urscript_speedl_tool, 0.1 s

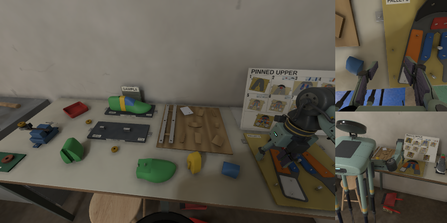R 369 420 252, 0 100 0, 99 -1 -16, 66. Base. Camera 490, 0 63 77, 100 0 0

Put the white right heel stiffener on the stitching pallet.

speedl(in_tool([0.210, -0.200, 0.000, -0.01, -0.02, -0.39]), a=5)
rq_move(115)
set_base([0.000, 0.000, 0.00])
